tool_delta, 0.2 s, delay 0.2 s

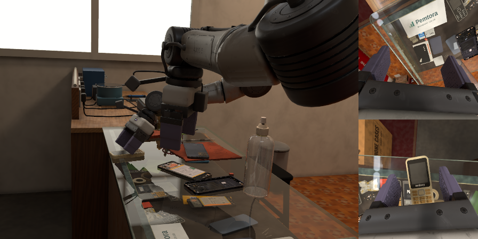R -157 342 1130, -55 78 -30, -47 0 88, 70. L 9 182 693, -4 100 6, 30 -5 95, 94. Base. Camera 1158, 1 21 98, 100 -5 0

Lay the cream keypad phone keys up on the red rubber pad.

R493500509500500500500 L500500500 B500500500
